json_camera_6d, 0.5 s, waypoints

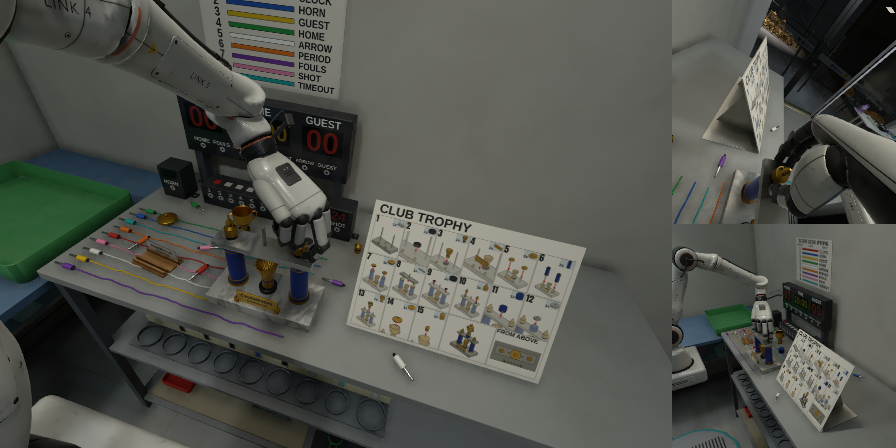R -74 41 637, -9 79 61, 80 42 -43, 33, tips 21 39 177, 34 94 179, 8 93 178, -15 60 83, -31 57 77. Base. Camera 634, 8 -78 -62
{"arm": {"position": [-0.074, 0.041, 0.637], "rotation": [0.594, -0.453, 0.664, 0.800, 0.422, -0.427], "gripper": 0.033, "thumb": [0.021, 0.039, 0.177], "index": [0.034, 0.094, 0.179], "middle": [0.008, 0.093, 0.178], "ring": [-0.015, 0.060, 0.083], "little": [-0.031, 0.057, 0.077]}, "base": [0.000, 0.000, 0.000]}

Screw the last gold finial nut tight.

{"arm": {"position": [-0.075, 0.042, 0.635], "rotation": [-0.186, -0.620, 0.763, 0.979, -0.048, 0.199], "gripper": 0.031, "thumb": [0.021, 0.040, 0.177], "index": [0.033, 0.093, 0.178], "middle": [0.009, 0.093, 0.178], "ring": [-0.014, 0.056, 0.092], "little": [-0.030, 0.057, 0.083]}, "base": [0.000, 0.000, 0.000]}
